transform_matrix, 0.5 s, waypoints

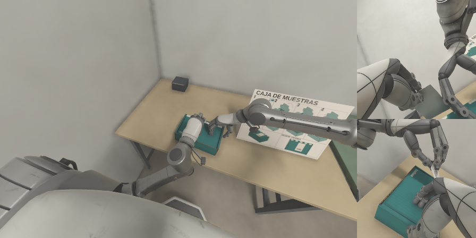R 536 -59 876, -10 2 -100, 5 100 1, 50, tips 13 18 134, 25 84 136, 7 84 136, -11 85 131. L 524 44 960, 84 -8 -54, -54 5 -84, 0, tips 17 -44 134, 25 -56 135, 6 -57 135, -11 -49 131. Base. Camera 126 25 1421, 61 22 -76, 33 -94 0
right matrix: -0.994 0.053 -0.098 0.536 0.052 0.999 0.016 -0.059 0.099 0.011 -0.995 0.876; gripper: 0.050; thumb: 0.013 0.018 0.134; index: 0.025 0.084 0.136; middle: 0.007 0.084 0.136; ring: -0.011 0.085 0.131
left matrix: -0.095 -0.540 0.836 0.524 -0.996 0.052 -0.079 0.044 -0.001 -0.840 -0.542 0.960; gripper: 0.000; thumb: 0.017 -0.044 0.134; index: 0.025 -0.056 0.135; middle: 0.006 -0.057 0.135; ring: -0.011 -0.049 0.131
base: 0.000 0.000 0.000

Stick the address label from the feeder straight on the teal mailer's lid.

right matrix: -0.993 0.053 -0.105 0.529 0.053 0.999 0.006 -0.060 0.105 0.000 -0.994 0.876; gripper: 0.053; thumb: 0.014 0.018 0.134; middle: 0.006 0.090 0.138; ring: -0.011 0.084 0.131
left matrix: -0.096 -0.546 0.832 0.524 -0.995 0.051 -0.081 0.044 0.002 -0.836 -0.548 0.930; thumb: 0.012 -0.055 0.130; index: 0.023 -0.049 0.132; middle: 0.006 -0.054 0.134; ring: -0.011 -0.050 0.131
base: -0.001 0.000 0.000
